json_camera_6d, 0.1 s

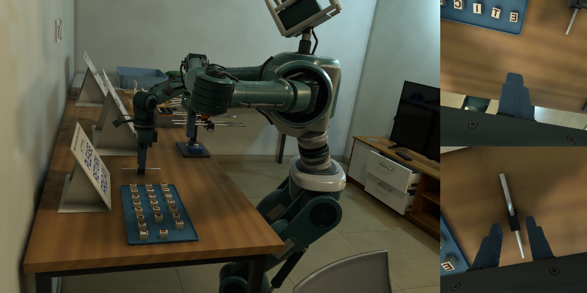R -262 55 1300, -12 95 30, -29 -33 90, 32. L -92 -41 1194, -11 94 31, -28 -33 90, 0. Base. Camera 509, 11 -95 -30
{"right": {"position": [-0.262, 0.055, 1.300], "rotation": [-0.949, -0.015, -0.316, -0.294, -0.325, 0.899], "gripper": 0.032}, "left": {"position": [-0.092, -0.041, 1.194], "rotation": [-0.954, -0.014, -0.299, -0.278, -0.331, 0.902], "gripper": 0.000}, "base": [0.000, 0.000, 0.000]}

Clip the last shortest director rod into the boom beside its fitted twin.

{"right": {"position": [-0.264, 0.066, 1.303], "rotation": [-0.948, -0.016, -0.317, -0.295, -0.325, 0.899], "gripper": 0.032}, "left": {"position": [-0.092, -0.041, 1.194], "rotation": [-0.954, -0.014, -0.299, -0.278, -0.331, 0.902], "gripper": 0.000}, "base": [0.000, 0.000, 0.000]}
